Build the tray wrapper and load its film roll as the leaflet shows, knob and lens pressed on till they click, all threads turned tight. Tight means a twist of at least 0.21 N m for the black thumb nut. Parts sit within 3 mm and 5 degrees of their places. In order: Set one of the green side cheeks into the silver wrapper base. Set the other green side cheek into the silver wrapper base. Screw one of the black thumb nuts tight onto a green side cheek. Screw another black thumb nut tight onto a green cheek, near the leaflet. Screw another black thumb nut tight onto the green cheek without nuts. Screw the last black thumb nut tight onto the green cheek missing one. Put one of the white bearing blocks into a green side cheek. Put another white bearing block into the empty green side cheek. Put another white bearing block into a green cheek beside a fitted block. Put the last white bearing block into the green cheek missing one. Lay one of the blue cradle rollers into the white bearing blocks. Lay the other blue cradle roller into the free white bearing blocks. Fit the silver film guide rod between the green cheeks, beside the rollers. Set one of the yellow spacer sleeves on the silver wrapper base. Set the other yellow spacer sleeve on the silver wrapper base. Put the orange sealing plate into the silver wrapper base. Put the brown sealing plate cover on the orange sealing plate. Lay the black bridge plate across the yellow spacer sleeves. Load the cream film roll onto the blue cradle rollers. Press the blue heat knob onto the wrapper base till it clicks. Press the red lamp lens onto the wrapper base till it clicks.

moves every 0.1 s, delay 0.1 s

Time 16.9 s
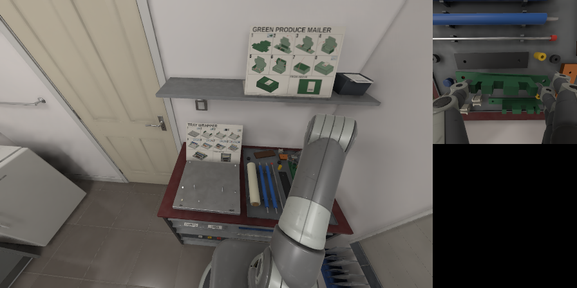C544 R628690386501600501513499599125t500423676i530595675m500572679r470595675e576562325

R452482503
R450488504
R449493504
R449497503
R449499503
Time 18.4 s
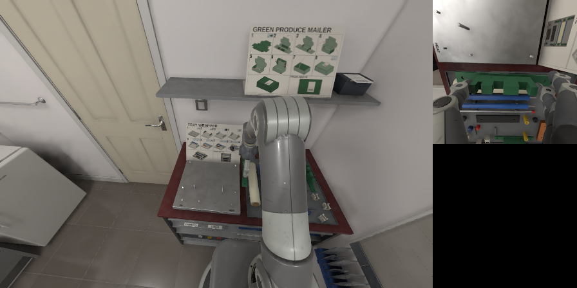C544 R543681391501600500512500599125t500423676i530595675m500572679r470595675e535547316

R448499503e475503499
R449499503e474505499
R448499503e477506499
R449500503e478507500
R449499503501499500500e478507501
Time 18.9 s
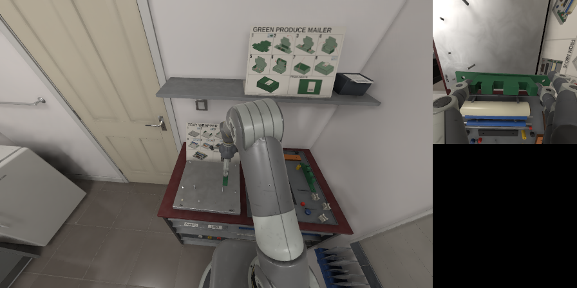C544 R514681392500600500511500599125t500423676i530595675m500572679r470595675e522550316

R449499503
R449500503
R449500503
R448501503
R448503503500499501500
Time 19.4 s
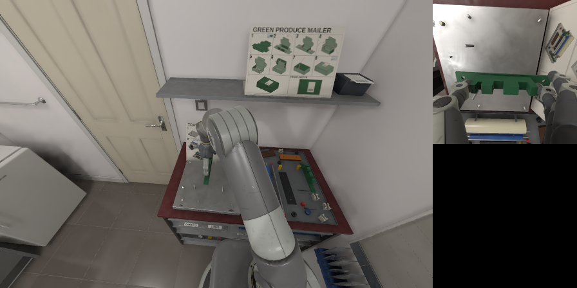C544 R486681394501600500510500599125t500423676i530595675m500572679r470595675e509555316

R449506503
R452510503
R453515503
R461520502
R472524501
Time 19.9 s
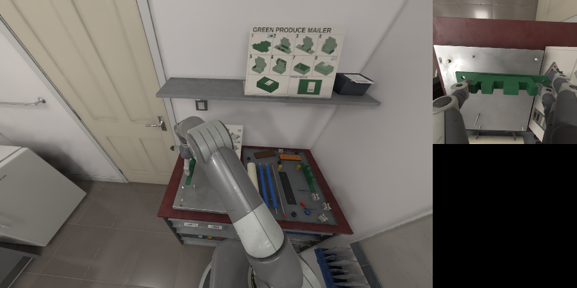C544 R457686396500600500509500600125t500423676i530595675m500572679r470595675e496567320

R484523501
R494519501
R499512500
R501505500
hold
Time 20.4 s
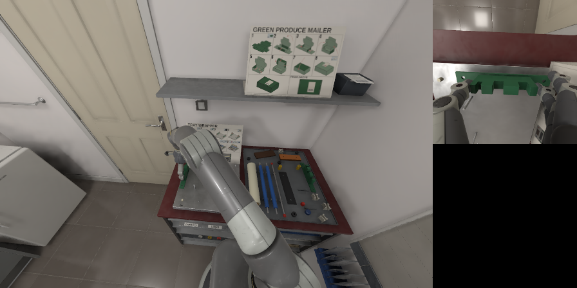C544 R449697396500600500509500600125t500423676i530595675m500572679r470595675e490577322

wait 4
R501499500
hold
R501499500
hold
hold
hold
R500500500500500499500
